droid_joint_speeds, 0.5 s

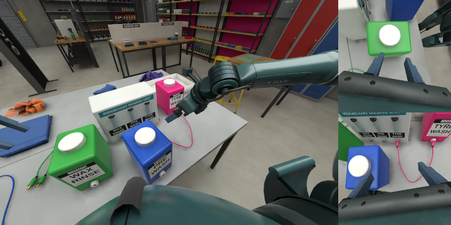R joints 120 59 -115 133 -101 53 43, 424 -140 293, 46 34 -82, 60 -80 0, 110. L joints 96 79 -85 93 -57 93 -75, 414 363 315, -3 -52 -85, -100 6 -1, 50. Torso joints 471. Base. Head -15 42. Camera 110 -21 586, 72 -19 -67, -25 -97 0

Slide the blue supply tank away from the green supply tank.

[0.00, 0.01, 0.00, 0.00, 0.00, 0.00, -0.01, 0.00, 0.00, 0.00, 0.00, 0.01, 0.00, 0.00, 0.01, 0.54, 0.000, -0.030, 0.153, -0.051, 0.00, 0.00]
